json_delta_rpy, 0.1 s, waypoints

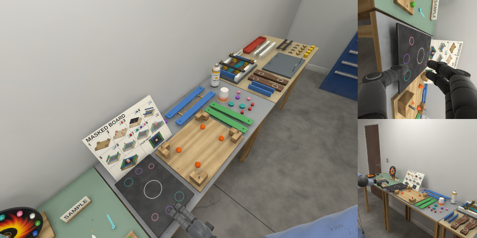R 601 317 993, 57 68 -46, 30 35 89, 44, tips 0 -34 176, 15 33 178, -15 32 178. Base. Camera 433 254 1773, 67 8 -74, 5 -100 -7

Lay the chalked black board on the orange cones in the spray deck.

{"arm": {"position": {"x": 2.2, "y": -1.7, "z": -9.2}, "rotation": {"roll": -0.1, "pitch": 0.1, "yaw": 0.0}, "thumb": {"thumb_x": 0.0, "thumb_y": 0.4, "thumb_z": 0.1}, "index": {"index_x": 0.0, "index_y": 0.1, "index_z": -0.1}, "middle": {"middle_x": 0.0, "middle_y": 0.1, "middle_z": -0.1}}, "base": {"forward": 0.6, "left": -0.4, "turn_left": 0.1}}
